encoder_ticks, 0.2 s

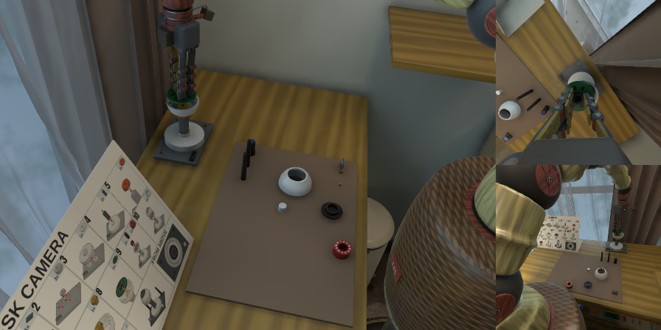R joints 30 46 18 54 1 62 -77, 700 -384 195, 0 1 -100, 73 -69 0, 21. Torso joints 271. Camera 542 537 829, -2 -72 -69, -100 -4 6
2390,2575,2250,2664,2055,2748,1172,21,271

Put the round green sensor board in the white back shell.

2399,2597,2247,2648,2051,2742,1114,9,271
